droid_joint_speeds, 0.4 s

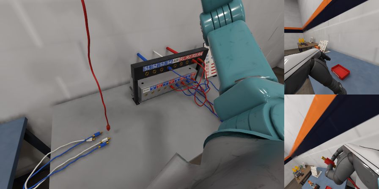R joints 114 50 -45 93 103 -67 90, 437 -152 1589, 4 98 -21, 100 -4 1, 4, tips 18 34 106, 19 60 108, 6 45 63. L joints -36 42 38 134 19 -48 86, 394 476 1064, 68 -21 -70, -52 -82 -25, 72, tips 15 12 123, 16 -106 124, 6 -44 74. Torso joints 387. Base. Head -42 42. Camera 105 -56 1450, 55 -50 -67, -67 -74 0

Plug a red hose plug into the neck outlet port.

[0.03, -0.01, 0.01, 0.16, -0.02, 0.02, 0.17, 1.00, 0.000, 0.000, 0.000, 0.000, 0.000, 0.000, 0.000, 0.000, 0.000, 0.00, 0.00, 0.00, 0.00, 0.00, 0.00, 0.00, 0.25, 0.000, 0.000, 0.000, 0.000, 0.000, 0.000, 0.000, 0.000, 0.000, 0.000, 0.000, 0.000, 0.000, 0.00, 0.00]
